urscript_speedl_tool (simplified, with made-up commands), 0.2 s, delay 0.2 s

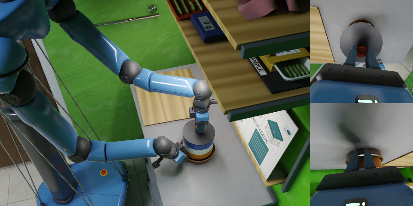R 75 1222 787, 39 86 33, -65 1 76, 20. L 144 1083 844, 0 100 0, 5 0 -100, 29. Base. Camera 1258, -3 74 67, 100 4 0

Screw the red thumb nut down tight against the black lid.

right: speedl(in_tool([0.000, 0.000, 0.000, 0.00, 0.00, 0.00]), a=5)
right: rq_move(202)
left: speedl(in_tool([0.000, 0.000, 0.000, 0.00, 0.00, 0.07]), a=5)
left: rq_move(141)
set_base([0.000, 0.000, 0.00])
